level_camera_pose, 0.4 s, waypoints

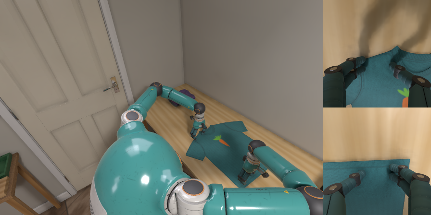R 349 876 500, -1 100 -1, -85 -1 -52, 49, tips 0 -33 145, 12 33 147, -12 33 147. L 151 874 826, -1 100 0, 86 1 51, 50, tips 0 34 146, 12 -33 147, -12 -33 147. Base. Camera 1654, -7 59 80, 99 12 0
R587719375499600499415499448049t500500500i500500500m500500500 L538718457499600500586501551050t500500500i500500500m500500500 B500500500

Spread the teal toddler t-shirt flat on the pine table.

R587720375498600499415498447050t500499500 L538720457499600500586501551050
